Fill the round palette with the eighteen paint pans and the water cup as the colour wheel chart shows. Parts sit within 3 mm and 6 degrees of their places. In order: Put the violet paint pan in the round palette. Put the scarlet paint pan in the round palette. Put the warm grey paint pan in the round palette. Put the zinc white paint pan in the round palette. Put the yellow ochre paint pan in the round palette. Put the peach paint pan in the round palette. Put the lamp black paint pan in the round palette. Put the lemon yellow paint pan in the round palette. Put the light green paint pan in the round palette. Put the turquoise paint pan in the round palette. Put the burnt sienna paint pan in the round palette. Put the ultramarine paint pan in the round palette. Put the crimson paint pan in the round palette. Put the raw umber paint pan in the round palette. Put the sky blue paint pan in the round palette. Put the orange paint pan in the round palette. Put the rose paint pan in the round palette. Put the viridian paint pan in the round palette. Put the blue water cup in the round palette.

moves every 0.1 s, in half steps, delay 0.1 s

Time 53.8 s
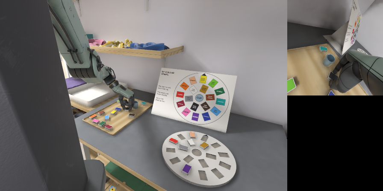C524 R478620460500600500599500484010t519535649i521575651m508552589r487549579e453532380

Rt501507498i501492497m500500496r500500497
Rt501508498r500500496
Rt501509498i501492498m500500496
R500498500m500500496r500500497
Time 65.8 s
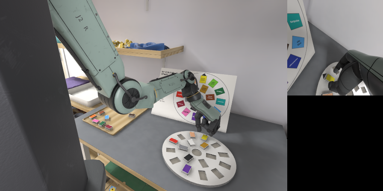C524 R577611391500600500580500439020t519529649i520582650m508553579r487549572e489546346

R437454552498476501500t500501500m500500504r500500505
R419462569498468501500m500500503r500500504
R407470579499464502500m500500503
R401480580499462502500
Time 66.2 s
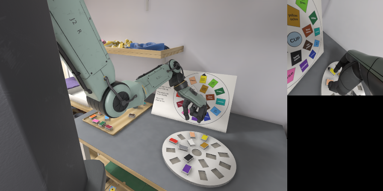C524 R562602403500600499590499456020t519530649i520583650m508553585r487548579e482549345

R400490583501460502500m500500503
R400496583501460502500
R400500583501462502500
R400502583501462502500
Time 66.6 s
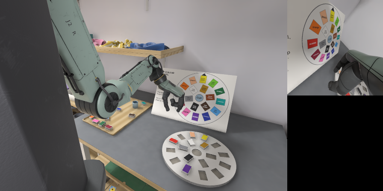C524 R541599421500600498599499484019t519530649i520583650m508553589r487548580e473550345

R401502585501460502500
R401500585501460502500
R400500583501460502500
R398504583501460502500
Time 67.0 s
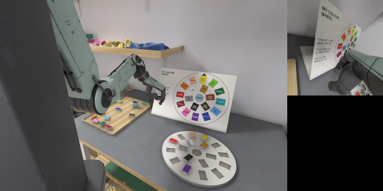C524 R519599440501600498599499514019t519530649i520583650m508553589r487548580e468550349

R399504585501462502500
R400512583501462502500
R400522583501460502500
R400530583501460502500
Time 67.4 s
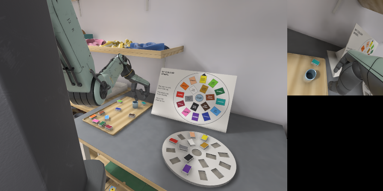C524 R498601458501600497591500542019t519530649i520583650m508553589r487548580e463547356

R400534583501460502500
R400538583502460499500
R402540582502462499500
R412536571502466501500
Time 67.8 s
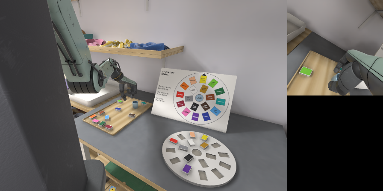C524 R476609476503600497575500567019t519530649i520583650m508553589r487548580e458542367

R425532560502472501500
R449524541502480501500
R473514524502488501500
R490508509
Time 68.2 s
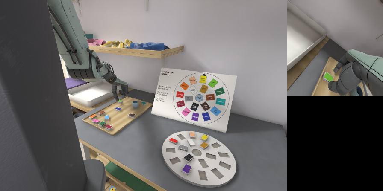C524 R463615487504600497561500579019t519530649i520583650m508553589r487548580e453533380

hold
R500500500501500502500
R500500500
hold
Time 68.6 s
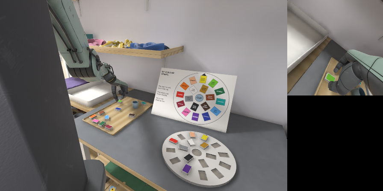C524 R462616488503600498560500580019t519530649i520583650m508553589r487548580e452532381

hold
hold
hold
R498500499
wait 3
R500514500t500503500i500497500
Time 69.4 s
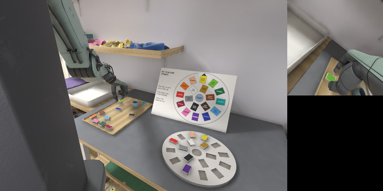C524 R462616488503600498560500580019t519530649i520583650m508553589r487548580e452532381

R500528500t500505500i500496500
R501522502
Rt500504500i500496500
Rt500504500i500496500
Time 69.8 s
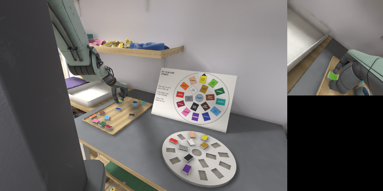C524 R462620488503600498560500580014t519534649i520580650m508553589r487548580e452530383

Rt500504500i501496500
Rt500504500i501495500
Rt500502499i500498499
Rt501505498i501494498m500500498r500501497
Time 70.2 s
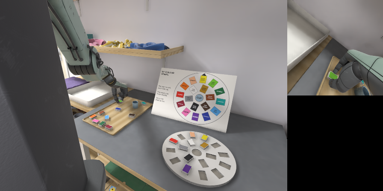C524 R462620488503600498560500580009t519537649i521577650m508553589r487548580e452530383

R500498500t501507498i501493498m500500496r500500496
R500486500
R501470498m500500496r500500497
R507458494500498500500m500500496r500500497
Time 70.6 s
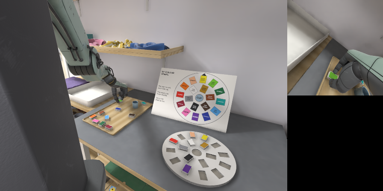C524 R462618488503600498560500580008t520537648i521576650m508553586r487548576e452531382

R517452487500496500500m500500496r500500497
R533456470500492500500m500500496r500501497
R547464458500488500500m500500496r500501497
R559468449498486501500
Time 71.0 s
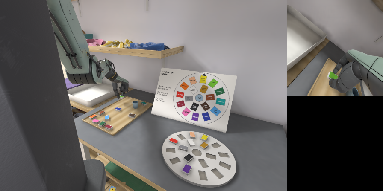C524 R465609485503600498558500582008t520537648i521576650m509553581r487549572e455538373

R573470439498484501500m500500497r500501497
R585476430500482500500
R593482423500480500500m500501498r500501498
R598488418498478501500r500502498
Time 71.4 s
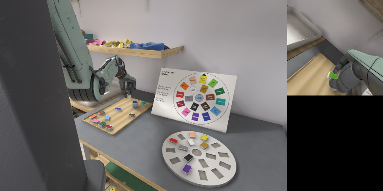C524 R480602472503600499547500588008t520537648i521576650m509553577r487550569e462547358

R599494415498476501500
R600498417500478500500
R598500418499478498500
R597502416498478499500
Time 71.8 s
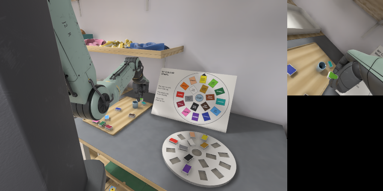C524 R502600453503600500531499595009t520537648i521576650m509554576r487552567e467552342

R598502418498478501500
R598502418498478501500
R598500418498478499500
R596500418498478499500
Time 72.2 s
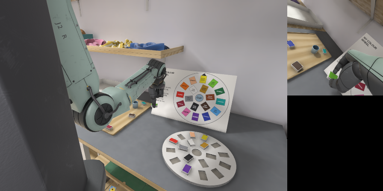C524 R523600435503600500514500599009t520537648i521576650m509554576r487552567e472553335

R596504418498478501500
R596510416498478501500
R597518416498478499500
R598524418498478499500
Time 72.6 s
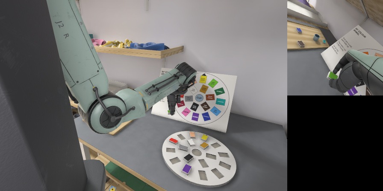C524 R544601416503600501497499600009t520537648i521576650m509554576r487552567e481552333

R598530418498478499500
R595532421498478499500
R587530425498478501500
R582528428498480501500
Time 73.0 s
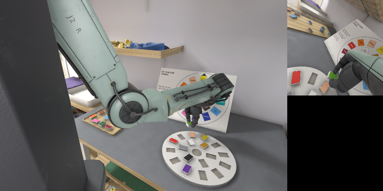C524 R565608398503600501480500598009t520537648i521576650m509554576r487552567e496547333

R574526437499484498500
R562522446499486498500
R551520457498488499500
R533514470498492499500
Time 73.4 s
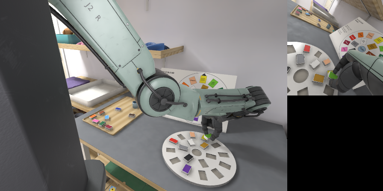C524 R581614384503600502467499594009t520537648i521576650m509554576r487552567e514538332

R519508485
R509504494
hold
hold
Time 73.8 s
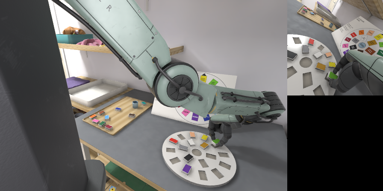C524 R586616379503600501463500593009t520537648i521576650m509554576r487552567e522532332

hold
R500508500t501504499i500496499
R499514498500502500500t500501500i500499500
R499512498t500499500i500501500
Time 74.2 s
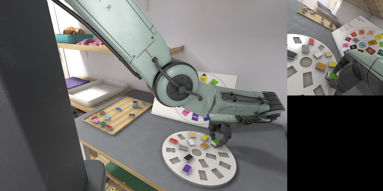C524 R586617379503600501463500593009t520537648i521576650m509554576r487552567e522532332

R500506500
Rt500499500i500501500
Rt500499500i500501500
R500484500t500496500i500504500
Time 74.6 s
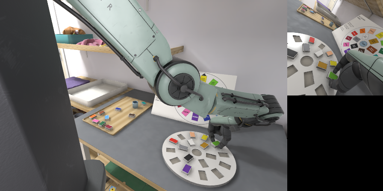C524 R586619379503600501464500593011t520535649i521577650m509554576r487552567e522532332

R498470501t500492500i499508500m500499505r500498505
R493470506t500489500i499510500m500498509r500498506
R483478515500498500500t500491500i499508500m500498509r500499506
R466486534501494498500m499500507r500499507
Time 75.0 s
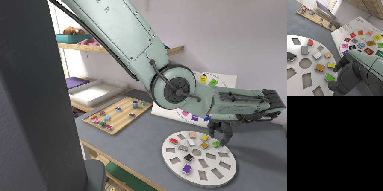C524 R586614379503600501464500593022t519528649i520585650m509553581r487550571e520534331

R446496552501492496500m499501505r500499506
R425500568502492493500r500498505
R411498576504494493500m500500502
R401496578504500493500
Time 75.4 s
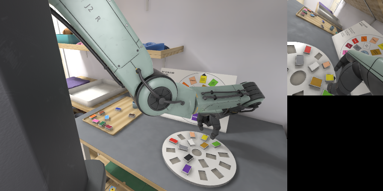C524 R575612390507600502460501591029t519523649i520590650m508553588r487549578e509541334

R398492577504504493500m500500501
R398488575504506493500
R398484577506508492500
R398480577506510490500
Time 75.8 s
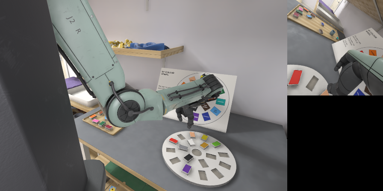C524 R554610408513599504461501592029t519523649i520590650m508552589r487548579e489549334

R401476578506510490500
R404474582506508490500
R408476583506506490500
R412482588506504490500
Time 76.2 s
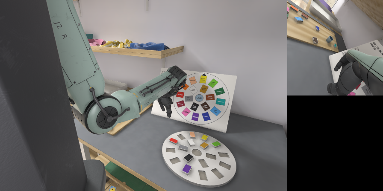C524 R532605425522597506469502595029t519523649i520590650m508552589r487548579e475553333

R417490593508500490500
R427502598507494488500
R435514604505490488500
R445528610505484488500
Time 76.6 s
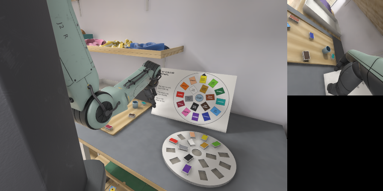C524 R515603446530595509469501595029t519523649i520590650m508552589r487548579e471553338

R455538611507480488500
R470540597508478490500
R482538579506478492500
R490534563505480497500
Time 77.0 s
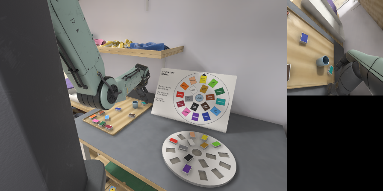C524 R505610470537592516457502590029t519523649i520590650m508552589r487548579e472547355

R497526542505486497500
R500516523503492497500
R502508508502496499500
hold
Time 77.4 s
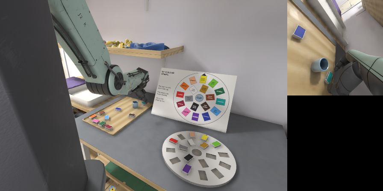C524 R503616480538590522448501585029t519523649i520590650m508552589r487548579e475542365

hold
hold
hold
R500516500t500501500i500498500
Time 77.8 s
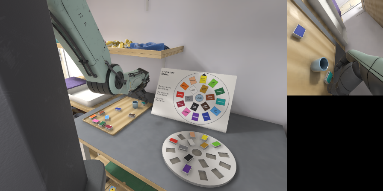C524 R504616480537590523447500585029t519523649i520590650m508552589r487548579e475541365

R500528500t500505500i500495500
R500522500i500495500
Rt500505500i500495500
Rt500504500i500494500
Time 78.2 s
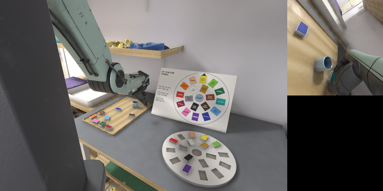C524 R504620480537590523447500585024t520526649i520586650m508552589r487548579e476541366

R500500500t500504500
Rt500499500i500499500
Rt500503499i500496499m500500499
Rt500508498i501492498m500500496r500500497
R500498500r500500496
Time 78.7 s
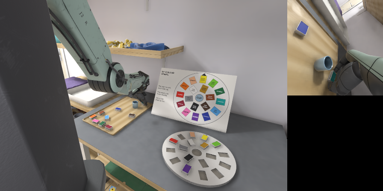C524 R504620480537590523447500585021t519528649i520583650m508552589r487548579e476540366

R499484498m500500496
R499470498i501492499m500500496r500500496
R501464489500504500500m500500496
R500466477500506500500t501507499m500500496r500500497
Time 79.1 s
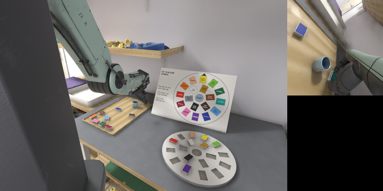C524 R504617480537590523447500585019t519529648i520582650m508553584r487548575e475541365

R502470454501510498500m500500496r500501497
R505472434501514498500
R513476411501516496500t501508499i501493498m500500497r500501497
R525480394501514496500
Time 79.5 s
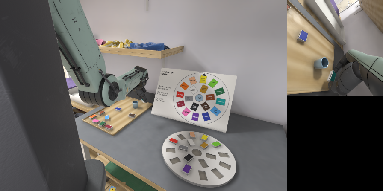C524 R504610471540589521453500588019t520529648i520581650m508553579r487549571e471548353

R538486386501510496500m500501498r500501498
R547490390501506496500
R556496394501500496500
R564500398499494496500m500501499r500502499
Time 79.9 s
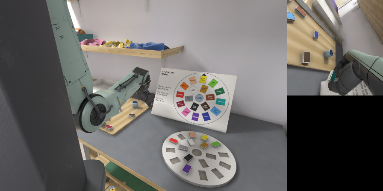C524 R511606447544588520460499592019t520529649i520582650m508553577r487550569e466554332

R572502404499488496500
R578502406499486498500
R581500410499484498500
R584500413498480499500
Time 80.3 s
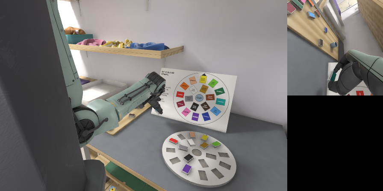C524 R526605426544587524453499588020t520529649i520582650m508554576r487552568e464556322

R587500415498478499500
R591502414498478501500
R593504413498478501500
R591504414496476501500
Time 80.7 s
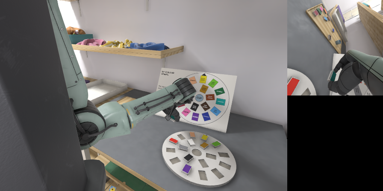C524 R544605407540586532439499579020t520529649i520582650m508554576r487552568e470555323

R588508412494478502500
R588514410494480502500
R582520405494482502500
R575522403494484502500
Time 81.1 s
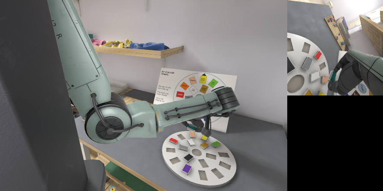C524 R563607387533587537426500568020t520529649i520582650m508554576r487552568e487551324

R567524401495488503500
R560524399495492503500
R549524406494498502500
R536522418494500502500
